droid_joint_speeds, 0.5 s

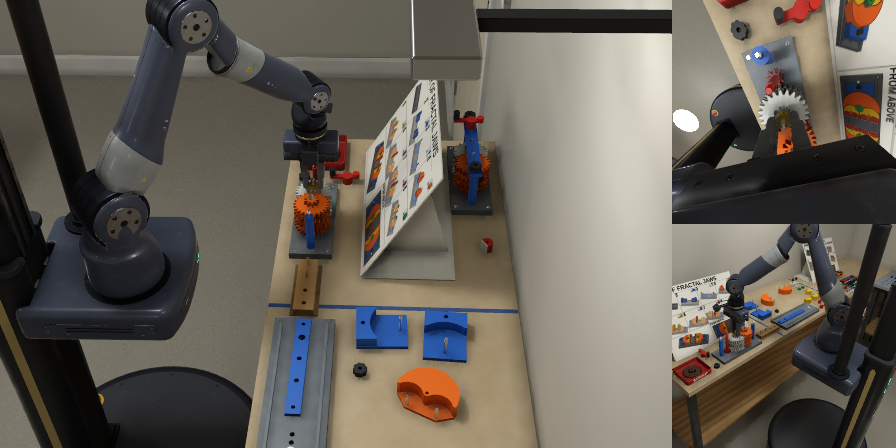R joints -38 37 93 0 49 128, 403 265 905, 0 1 -100, 100 -2 0, 20. Torso joints 505. Base. Camera 527 -1120 2022, -4 75 -67, 100 4 -2

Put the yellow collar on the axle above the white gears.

[0.00, 0.00, 0.00, 0.00, 0.00, 0.00, 0.71, 0.000, 0.000, 0.000, 0.000]
